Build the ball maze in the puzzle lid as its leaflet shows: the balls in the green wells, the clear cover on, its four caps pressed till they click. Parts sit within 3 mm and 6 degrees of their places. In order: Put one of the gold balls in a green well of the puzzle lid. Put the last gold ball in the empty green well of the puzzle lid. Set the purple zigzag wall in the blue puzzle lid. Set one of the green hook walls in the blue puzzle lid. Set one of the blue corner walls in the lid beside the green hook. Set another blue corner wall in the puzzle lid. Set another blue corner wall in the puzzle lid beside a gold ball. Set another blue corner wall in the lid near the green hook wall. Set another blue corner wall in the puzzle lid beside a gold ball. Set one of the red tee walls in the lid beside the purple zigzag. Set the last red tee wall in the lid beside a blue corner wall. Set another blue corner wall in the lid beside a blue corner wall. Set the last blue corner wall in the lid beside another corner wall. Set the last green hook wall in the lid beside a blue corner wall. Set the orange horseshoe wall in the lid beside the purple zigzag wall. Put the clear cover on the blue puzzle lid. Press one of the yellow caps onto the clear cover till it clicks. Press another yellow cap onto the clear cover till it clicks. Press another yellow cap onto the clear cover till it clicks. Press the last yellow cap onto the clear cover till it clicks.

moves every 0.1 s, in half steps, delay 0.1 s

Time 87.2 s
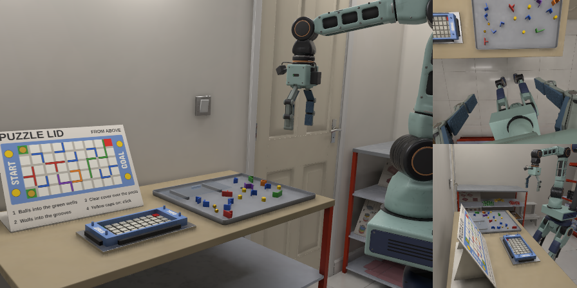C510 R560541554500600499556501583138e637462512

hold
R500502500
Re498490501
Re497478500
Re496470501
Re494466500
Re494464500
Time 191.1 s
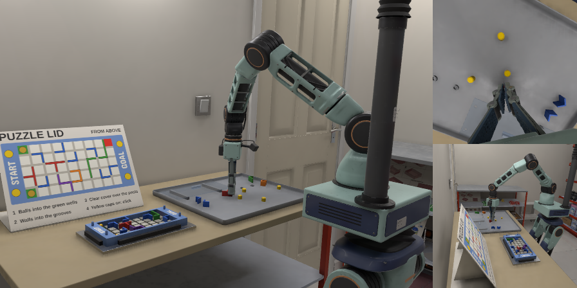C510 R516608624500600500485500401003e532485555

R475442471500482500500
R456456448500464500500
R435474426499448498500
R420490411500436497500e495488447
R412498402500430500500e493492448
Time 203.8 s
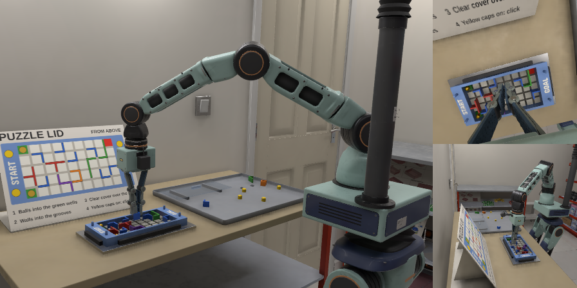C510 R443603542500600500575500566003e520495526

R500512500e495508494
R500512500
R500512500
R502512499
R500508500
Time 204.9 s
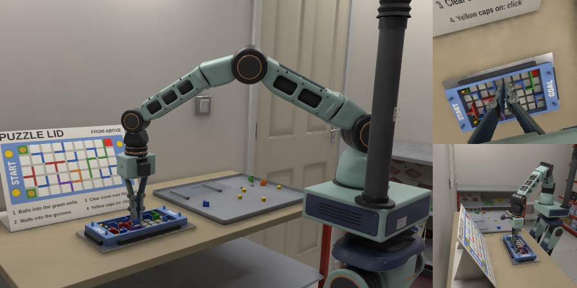C510 R443607542500600500575500566005e519497525

hold
hold
hold
R501478502500502500500
R506458508500504500507
R529454531500514500500
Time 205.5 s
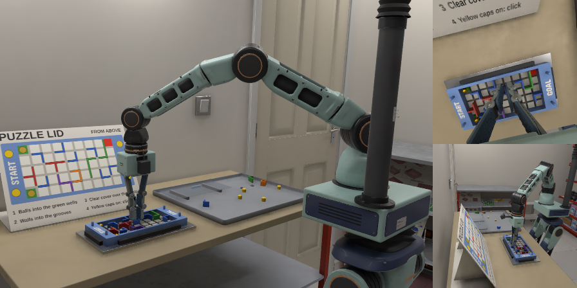C510 R443604542500600500576500566011e520496525

R552464558500528500500
R572478583499540498500
R588490598499548498500
R593498604500550500500
R593498604500550500500
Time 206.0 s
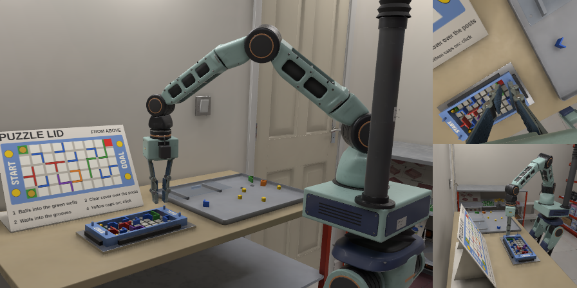C510 R461598562500600500593500537018e528483531

R592498603500550500500
R592500603500550497500
R584504594500546497500e515490530
R572510583500540500500e509496526
R556520563500530500500e502504524
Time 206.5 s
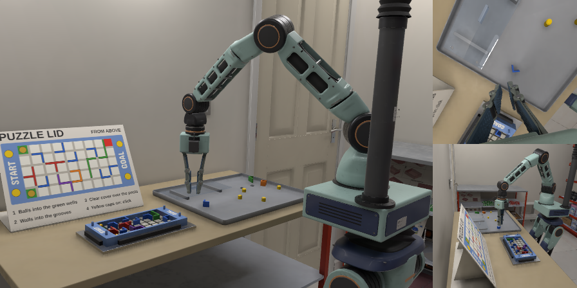C510 R484598588500600500600500493018e536476541

R538528541502518499500e495510522
R520528520502510499500
R505520506
R501514502
R500508500
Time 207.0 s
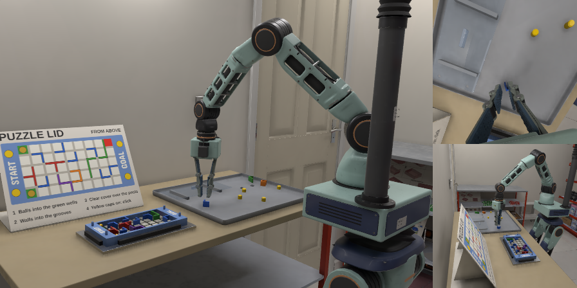C510 R491604596500600500598500480018e536477546

hold
hold
R500506500
R500512500
R501516502
R501516502
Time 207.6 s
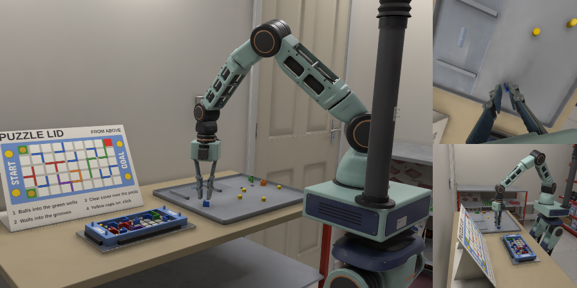C510 R491606596500600500598500480018e535478546

R500514500
R499512498
R500508500
R500504500
hold
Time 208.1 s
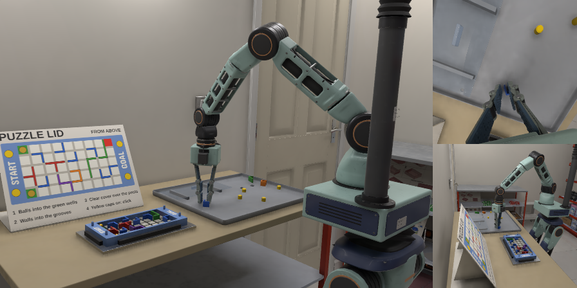C510 R492610596500600500598500480018e533480547

R500500500500500500482
hold
hold
hold
hold
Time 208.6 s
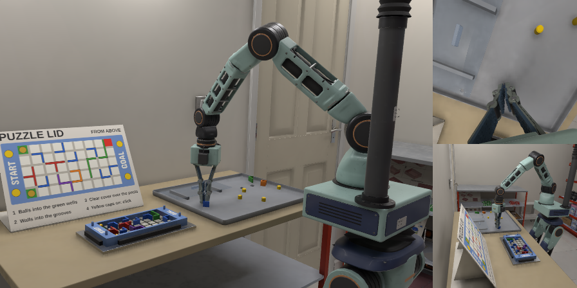C510 R492610597500600500598500480003e533480547

hold
hold
hold
R500478500
R497456497500498500500
R490442482500490500500
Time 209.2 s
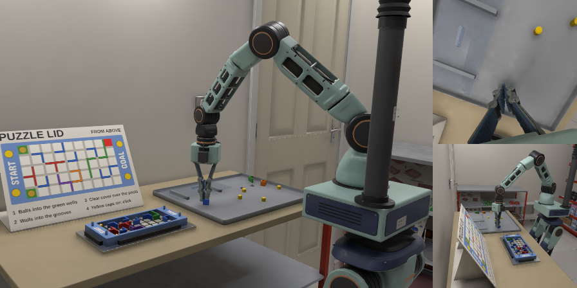C510 R491607597499600500598501480003e534479547

R479440466499478498500
R463456434500466497500
R447476409500456497500
R434490391500448500500
R430498383500446500500
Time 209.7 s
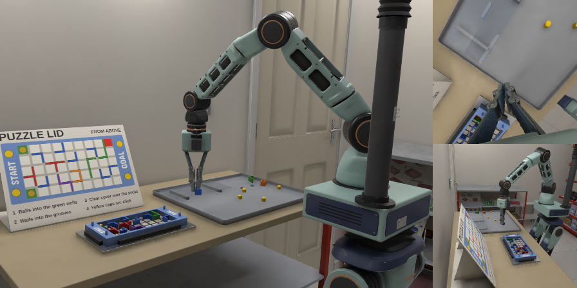C510 R482595580500600500600500509003e538473539

R431502381500446500500
R433502384498448501500
R439504394498452501500
R448506410498458501500
R458512428497468500500
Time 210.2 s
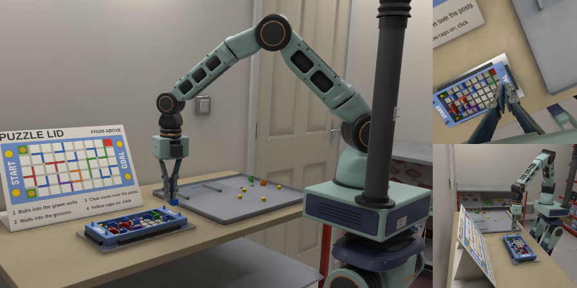C510 R465596550500600500584500555003e534476528

R472516451500480500500
R485518473498490501500
R492516488498496501500
R497512497
R500508500
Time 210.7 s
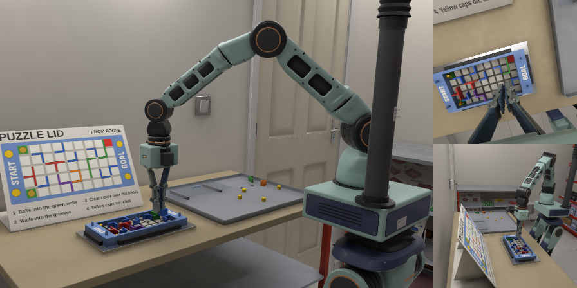C510 R459600540500600500575500566003e530480525

R500504500
R501504502
hold
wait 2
R498502501
R498506501
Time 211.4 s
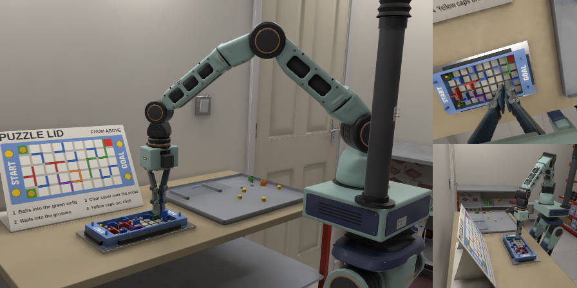C510 R459601540500600500576500566003e530481525

R500510500e495506491
R499510498e497506490
R500510497e496506495
R500510500e497504500
R500510500e496504501
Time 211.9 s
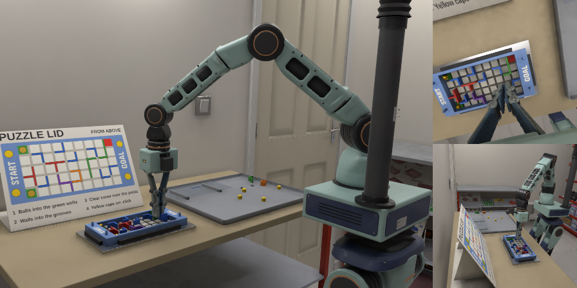C510 R459603540500600500576500565003e529482524

R500510500
R500510500
R500510500
R500510500
R500510500
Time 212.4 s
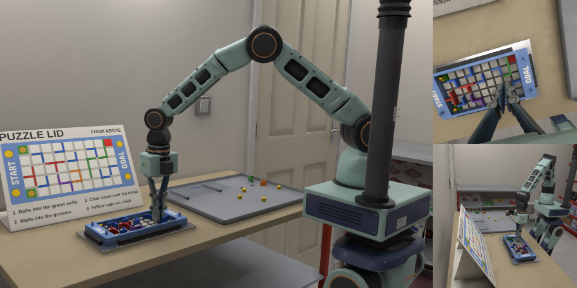C510 R459606540500600500576500565003e527484524

R500508500
hold
hold
hold
R500500500500500500510
R500500500500500500505
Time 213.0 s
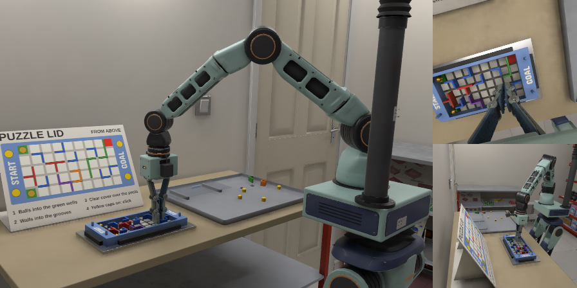C510 R459607540500600500576500565003e527484524

hold
hold
hold
hold
R501480502
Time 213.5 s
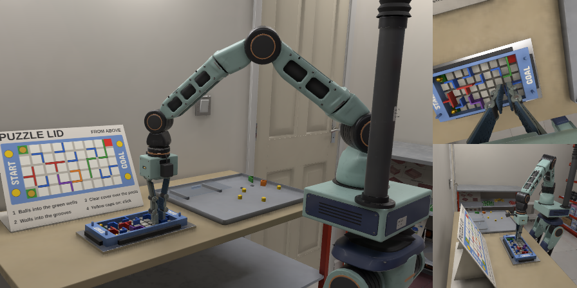C510 R459607540500600500576500565011e527484524

R505460509500500500507
R520454533500502500500
R539462564500504500500
R553476594500508500500
R564490613499510498500
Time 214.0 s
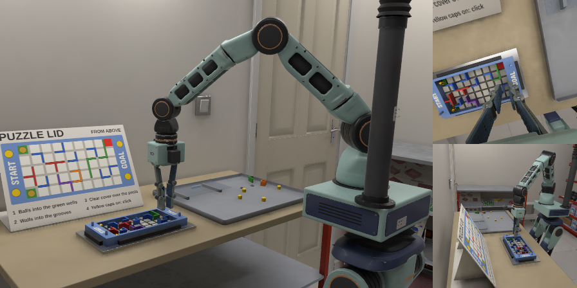C510 R465598550499600500577501564018e532478527

R569498619499510498500
R571500621502510499500
R569500619502510499500
R568500618500510500500
R568500618500512500500
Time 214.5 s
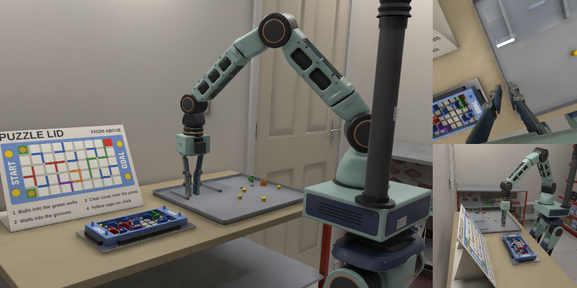C510 R483598583500600500583500556018e539473542

R568500618502510499500
R571500621502510499500
R569500622502510499500e514514557
R569500619500510500500e512520558
R568500618500510500500
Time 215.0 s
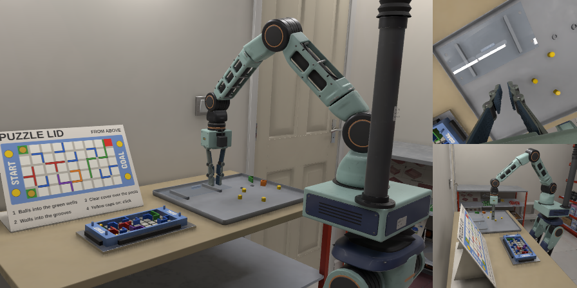C510 R502598616500600500588500548018e544474559

R568500618502512499500
R568502618502510499500
R570502617502510499500
R568500618500510500500
R569500619500510500500
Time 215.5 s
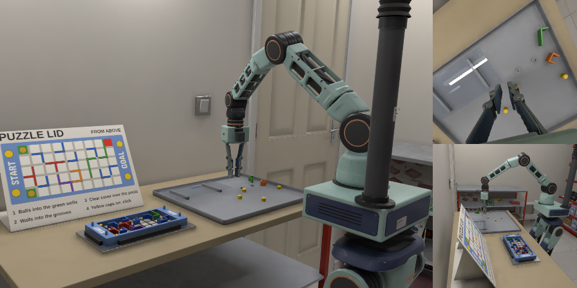C510 R521598648500600499592500539018e549482577

R568502618503510500500
R561506606503510500500
R554510595503508500500
R538522570
R526528546503502500500
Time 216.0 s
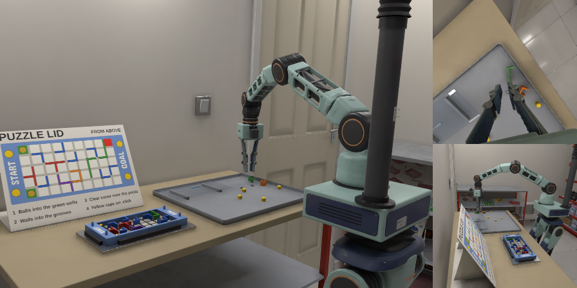C510 R537599677500600499595500531018e558498596

R512528524
R502520509
R500514503500500500500
R500506500
R500504500
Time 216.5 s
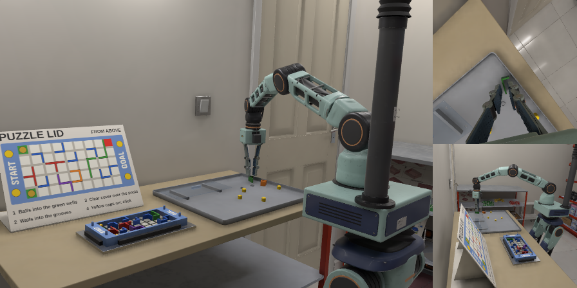C510 R540605682500600500595500531018e560506601

hold
hold
hold
R497504503
R495510504
R495514504
